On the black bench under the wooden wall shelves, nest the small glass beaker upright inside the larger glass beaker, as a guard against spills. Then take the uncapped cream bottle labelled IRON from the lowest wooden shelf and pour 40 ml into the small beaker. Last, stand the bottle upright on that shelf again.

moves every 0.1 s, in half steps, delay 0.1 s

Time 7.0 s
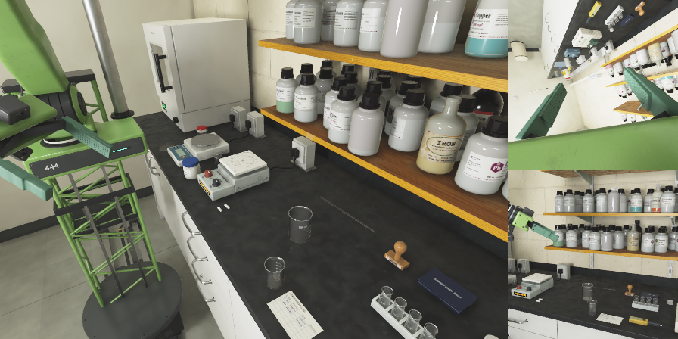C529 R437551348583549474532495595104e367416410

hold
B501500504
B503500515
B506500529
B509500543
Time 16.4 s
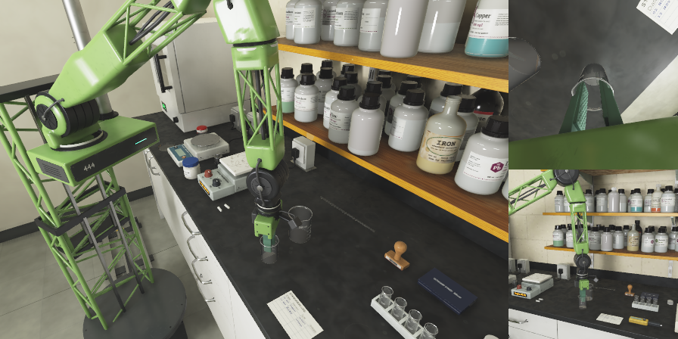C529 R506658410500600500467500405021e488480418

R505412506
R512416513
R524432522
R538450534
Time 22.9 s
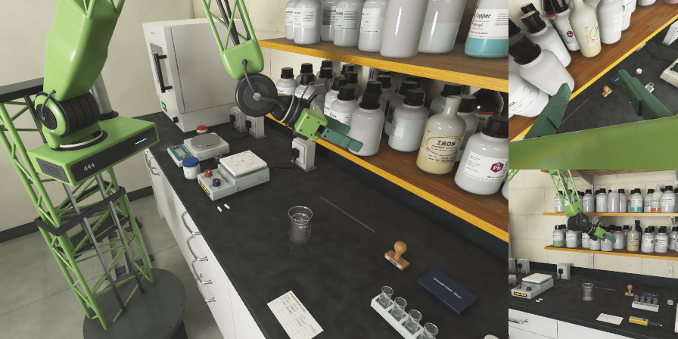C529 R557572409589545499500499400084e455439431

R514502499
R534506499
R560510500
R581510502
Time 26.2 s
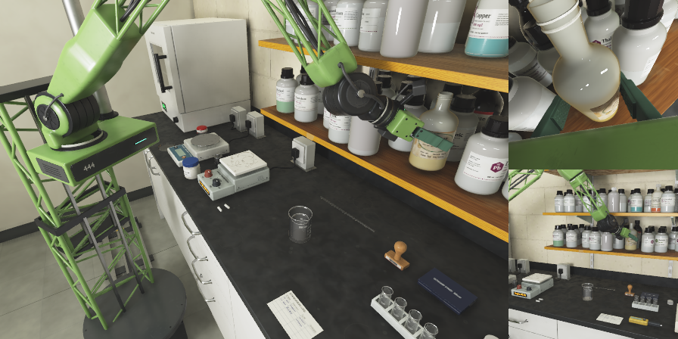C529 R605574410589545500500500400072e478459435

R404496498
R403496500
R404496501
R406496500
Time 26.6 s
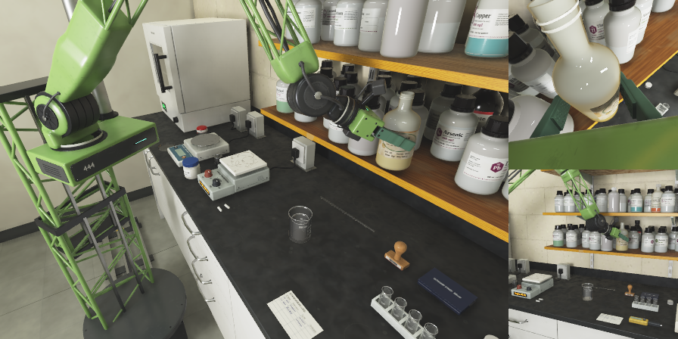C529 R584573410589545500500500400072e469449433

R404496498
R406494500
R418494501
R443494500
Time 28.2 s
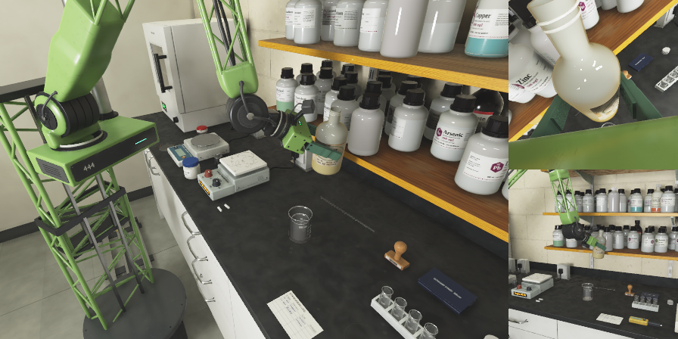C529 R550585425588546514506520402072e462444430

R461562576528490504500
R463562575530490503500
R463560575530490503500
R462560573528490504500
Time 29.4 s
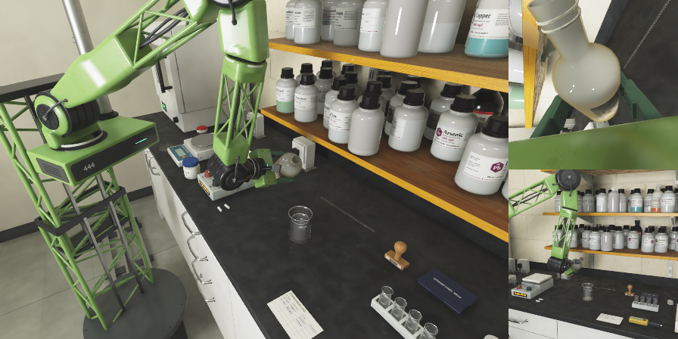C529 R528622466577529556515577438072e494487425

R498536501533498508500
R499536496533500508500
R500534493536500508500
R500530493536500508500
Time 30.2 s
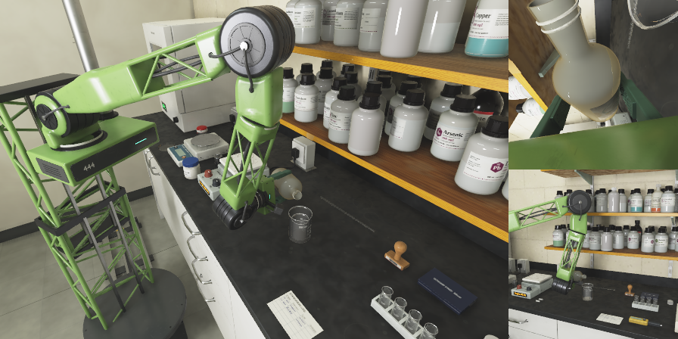C529 R528636465574507566503599486072e503517413

R500506497514502502500
R500500500506500501500
hold
hold
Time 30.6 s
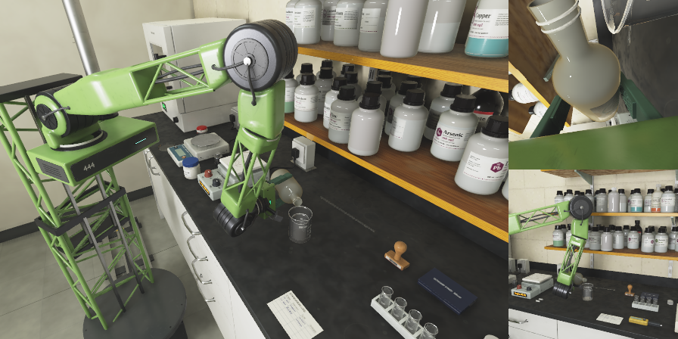C529 R528638465575502566501600495072e505524412

hold
R500500500
hold
hold
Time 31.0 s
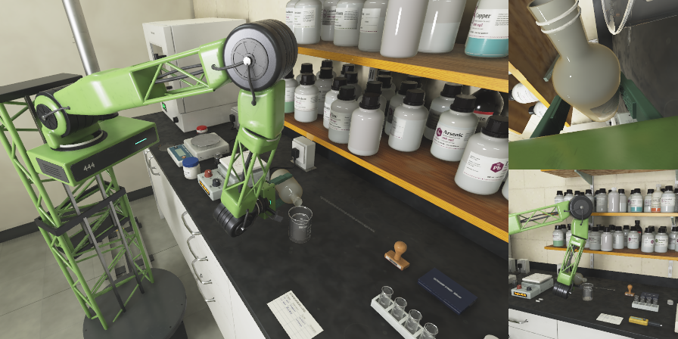C529 R528638465575502566501600495072e505524412

hold
hold
hold
hold
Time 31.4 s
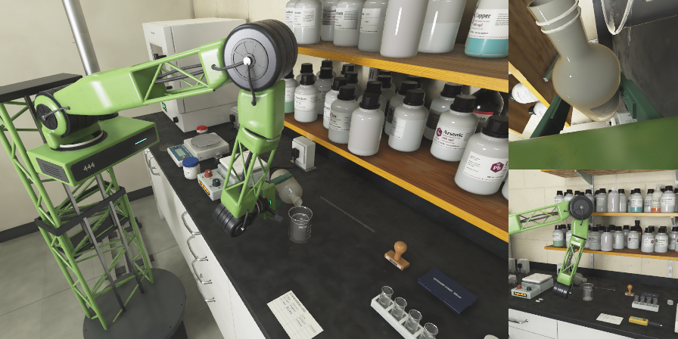C529 R528638465575503566501600495072e505524412

hold
hold
hold
hold
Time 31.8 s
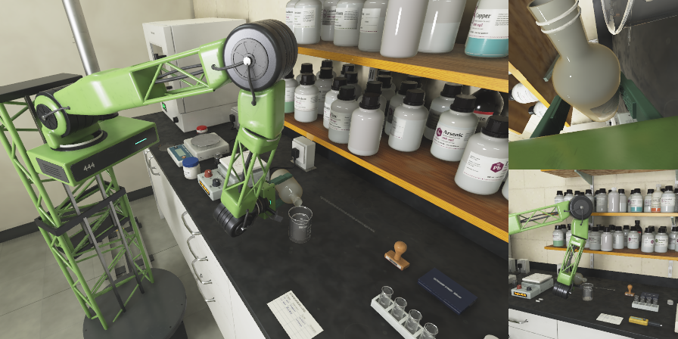C529 R528638465575503566501600495072e505524412

hold
hold
R500500497507500502500
R500498497515500504500
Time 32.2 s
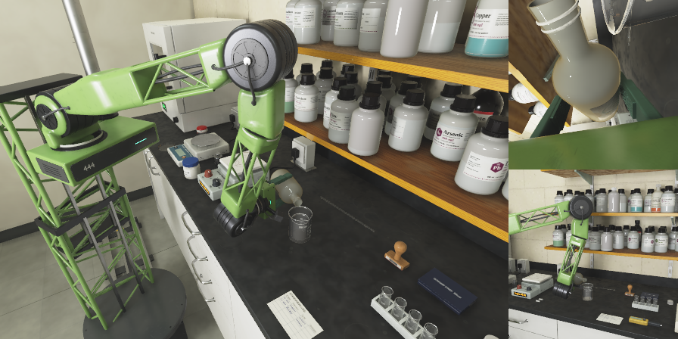C529 R528638465575502566501600495072e505524412

R500494500515500504500
R500490503515500504500
R498486504515500504500
R498488501514500502500
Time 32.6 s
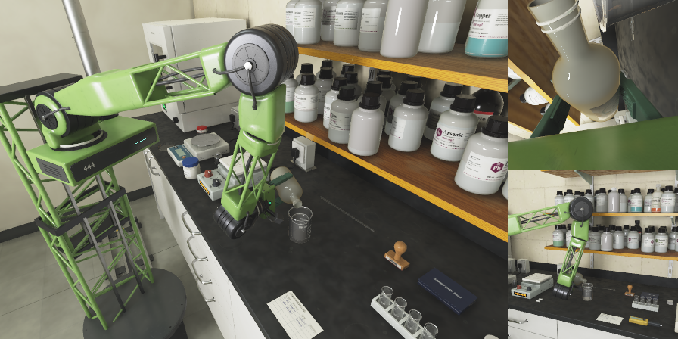C529 R528636465575497566498600507072e505526411

R500492500508500501500
hold
R500498500503500500500
hold
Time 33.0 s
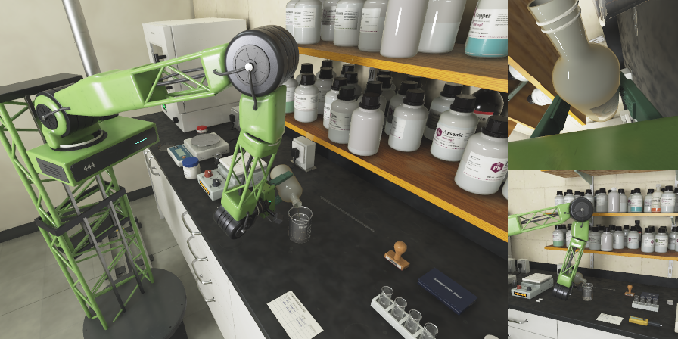C529 R528635465575494566497599513072e505526412

hold
R500498500
hold
R500498500503500500500
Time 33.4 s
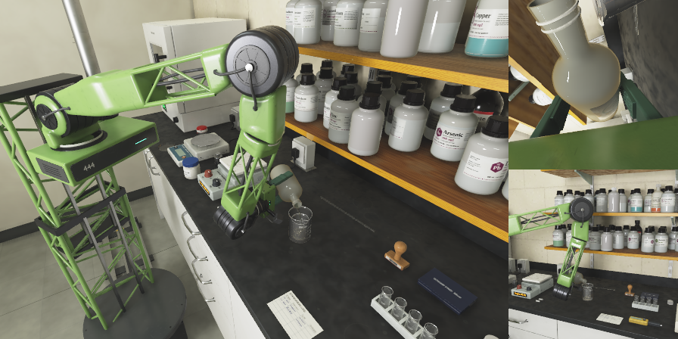C529 R528635465575494566496599514072e505527412

hold
R500498500
hold
R500498500
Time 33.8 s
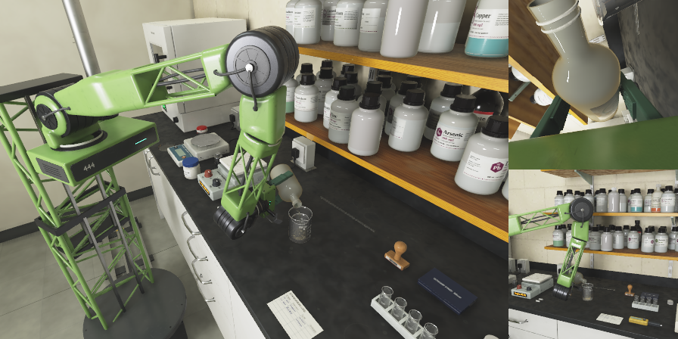C529 R528635465575493566496599515072e505527412

R502498499503500500500
hold
R500498500
hold
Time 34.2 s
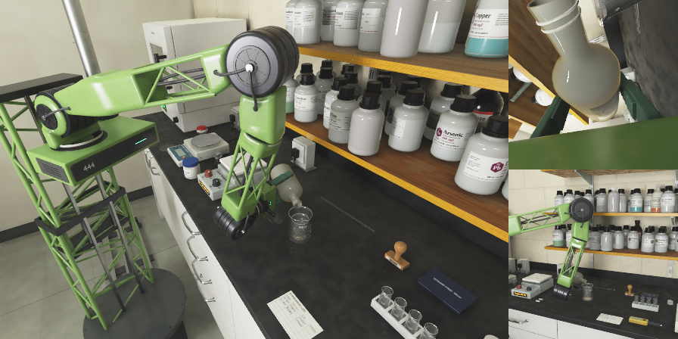C529 R528634464575493566496599516072e505527412

R499498498
R499498498503500500500
R500498500
R501498502
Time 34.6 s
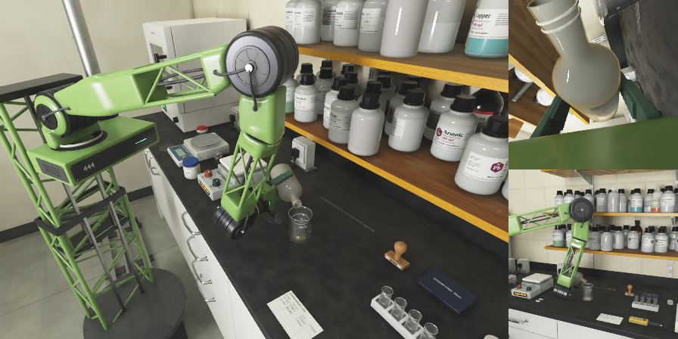C529 R528634464575492566496598517072e505527411

hold
R500498497
R501498494501500502500
R502500493
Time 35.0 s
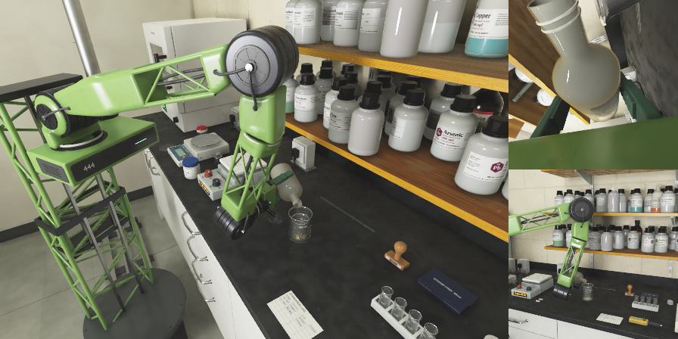C529 R528634464575492566495598517072e505527412

R501506494493500498500
R500514497486500495500
R500516503481500494500
R499516506475500493500
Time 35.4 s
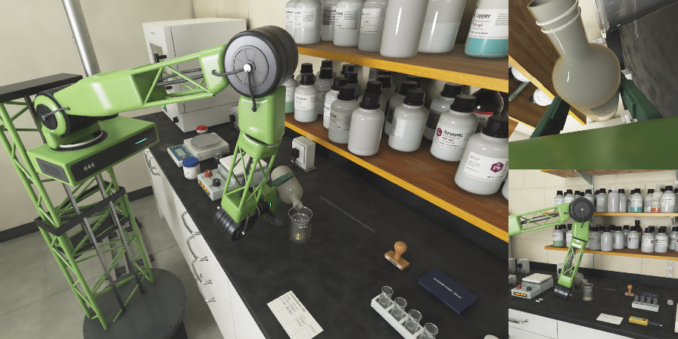C529 R528636463575495566497599511072e505526410

R498508507470500493500
R498498507470500493500
R499492506476500495500
R498492504483500497500
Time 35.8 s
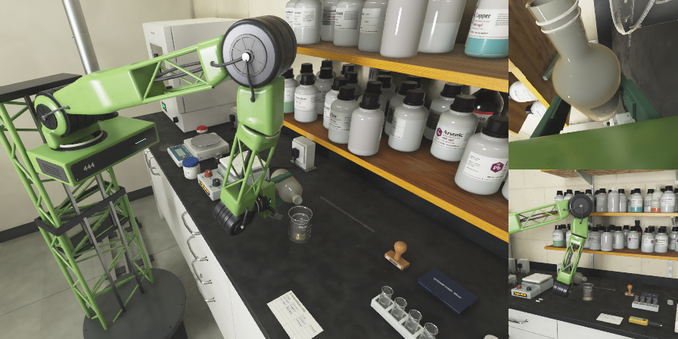C529 R528637465575505566503599489072e504522412

hold
R500498500
hold
hold
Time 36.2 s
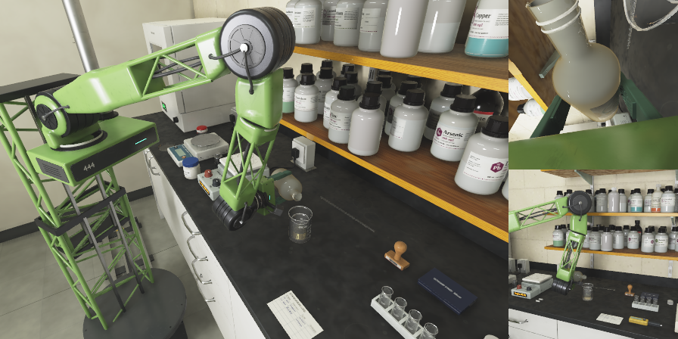C529 R528636465575508566504599484072e503518413

hold
hold
hold
hold
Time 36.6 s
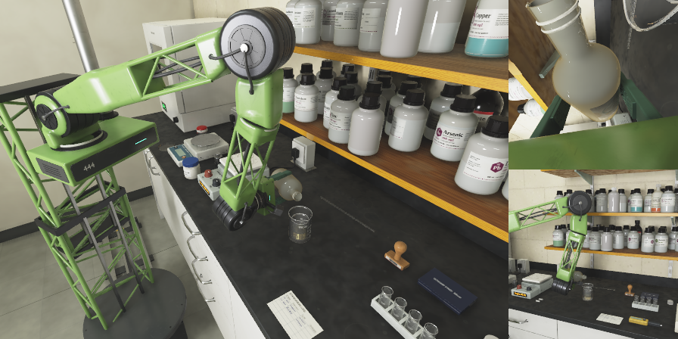C529 R528636465575508566504599484072e503518413

hold
hold
hold
hold
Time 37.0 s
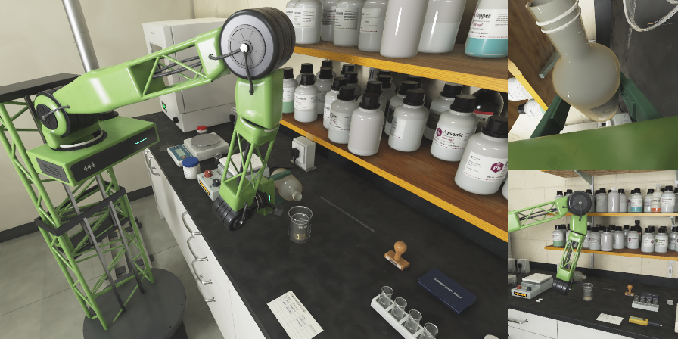C529 R528636465575508566504599484072e503518413

hold
hold
R498494501493500498500
R500488503486498495500
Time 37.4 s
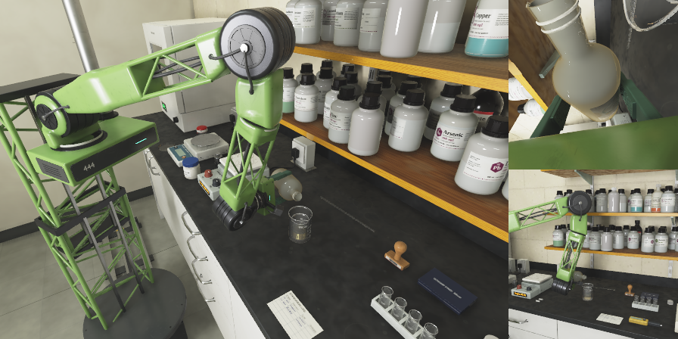C529 R528636465575508566504598483072e503518413

R499478506478498494500
R498472507470500493500
R496468508466500491500
R498466507464500489500
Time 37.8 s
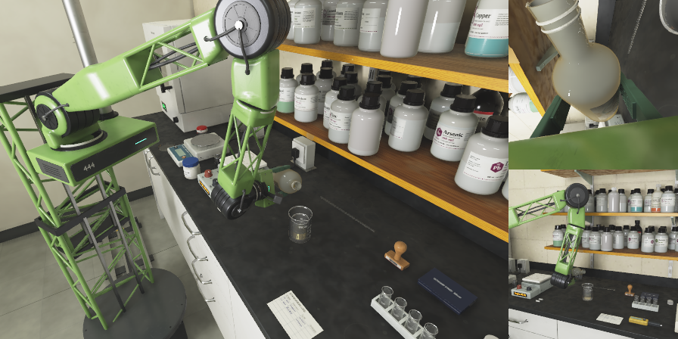C529 R527631466575517564510593464072e501509416

R501464504466500491500
R501460502466500491500
R506458491467502492500
R513456480468504494500
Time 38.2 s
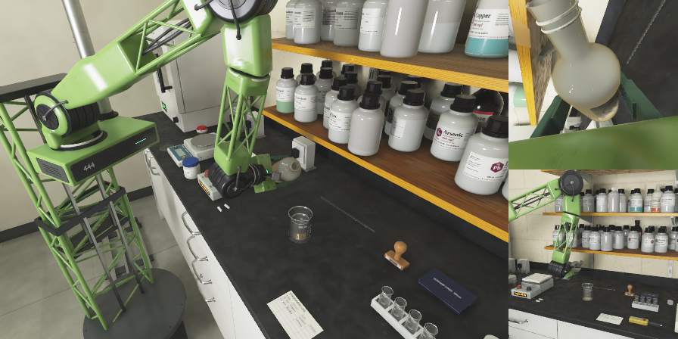C529 R527623467577527558516579441072e497493422

R519452469468504494500
R525448457468506494500
R532444442469508495500
R537442435472508496500
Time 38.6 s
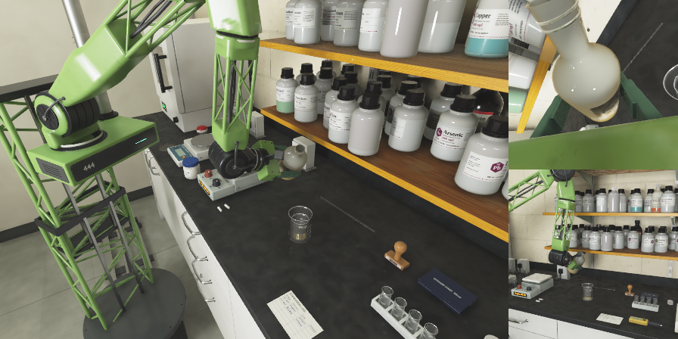C529 R532612458581537546517561422072e488476427

R538440430472510496500
R538440427472510496500
R538438427472510496500
R539438424470510497500
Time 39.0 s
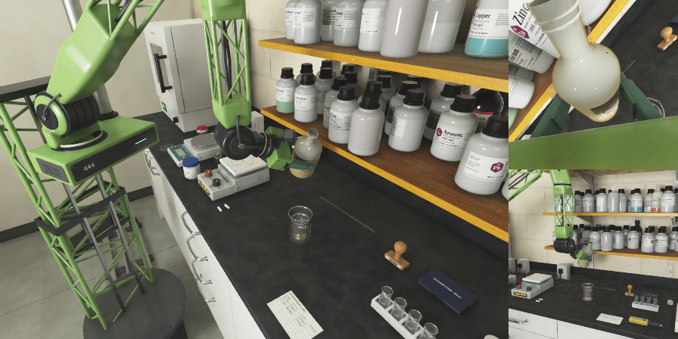C529 R541599443584543532513542410072e475459427

R539436424470510497500
R539432424472510496500
R537432423472510496500
R539432424472510496500
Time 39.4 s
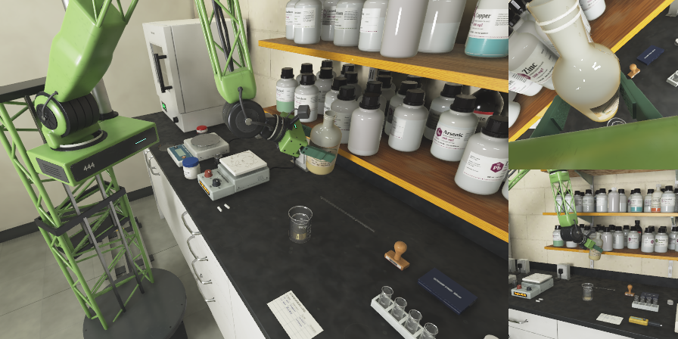C529 R549584425587546516507521402072e464446429

R542436429474510495500
R549446439478508497500
R570474461486506498500
R591498482493504498500
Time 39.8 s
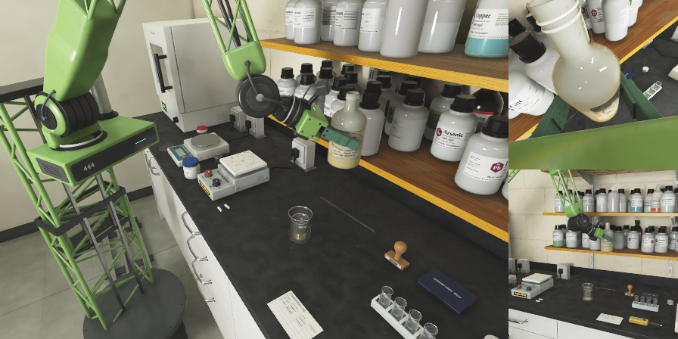C529 R560572411589545503502502400072e456439431

R604510496
R607508500
R606506502
R607508503500500500500
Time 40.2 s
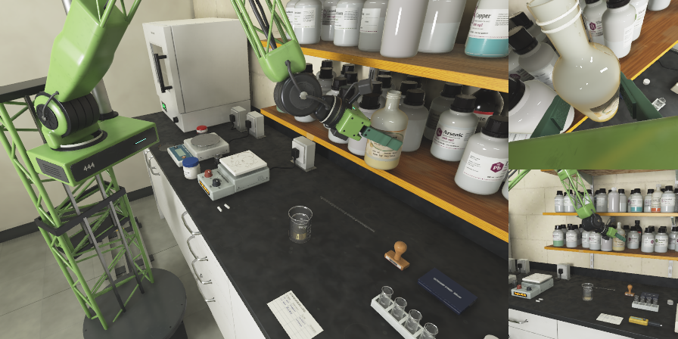C529 R582573409589545501500500400072e465446432

R601508502
R591504502
R575506504
R560508503
